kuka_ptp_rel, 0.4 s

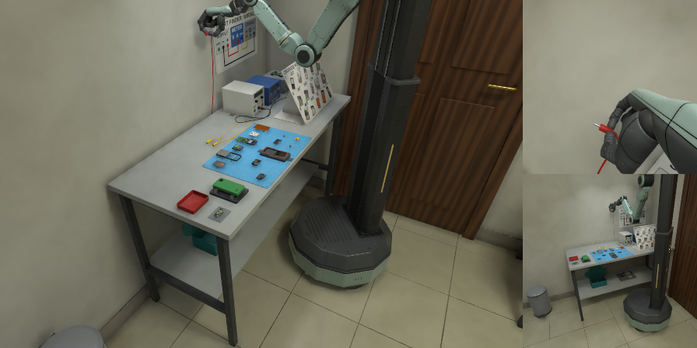R joints 40 23 110 18 -73 -5, 648 -348 1239, 43 -4 -90, 80 -44 41, 0, tips 23 45 128, 26 68 130, 8 54 76, -14 52 67. Torso joints 837. Base. Camera 706 1368 1668, -14 -80 -59, -98 18 -1

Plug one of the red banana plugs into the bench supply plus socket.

PTP_REL {A1 0.41, A2 4.24, A3 -0.60, A4 3.26, A5 -3.99, A6 -2.05}
